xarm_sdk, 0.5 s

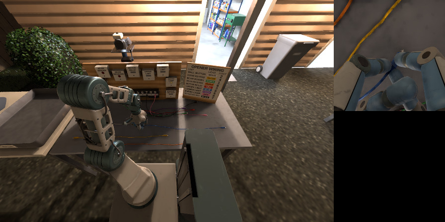R 120 -372 52, -5 0 -100, 3 -100 -1, 2, tips 0 -9 157, 24 0 158, 0 12 156, 24 0 99. Base. Head -90 48. Camera -60 84 727, 0 -67 -74, -100 0 0
arm.set_servo_cartesian([120.1, -371.9, 52.5, -179.7, 2.7, 1.5])
arm.set_gripper_position(11)
arm.move_thumb(0.0, -9.0, 156.7)
arm.move_index(23.9, 0.0, 157.9)
arm.move_middle(0.0, 12.1, 156.5)
arm.move_ring(23.8, 0.0, 98.6)
base.move(0.0, 0.0, 0.0)
head.move(-90.0, 48.0)

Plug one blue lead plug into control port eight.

arm.set_gripper_position(0)
arm.move_thumb(0.0, -3.5, 153.9)
arm.move_index(21.2, 0.0, 156.6)
arm.move_middle(0.0, 5.7, 153.2)
arm.move_ring(23.4, 0.0, 98.7)
base.move(-0.1, -0.1, 0.0)
head.move(-89.9, 48.0)
